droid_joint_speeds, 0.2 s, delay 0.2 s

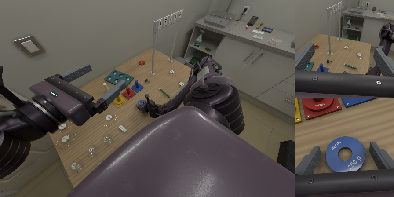R joints 47 66 -119 112 46 -52 -100, 421 -314 818, 74 -20 -64, -26 -97 0, 90. L joints 54 25 -31 144 -65 -21 -79, 322 -105 1310, 28 -94 -18, -96 -27 -3, 110. Torso joints 794. Camera 105 -52 1492, 39 -40 -83, -71 -70 0

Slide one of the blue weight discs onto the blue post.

[0.00, 0.02, 0.01, 0.00, -0.04, 0.02, 0.03, 0.41, 0.00, 0.00, 0.00, 0.00, 0.00, 0.00, 0.00, 0.00, 0.000]
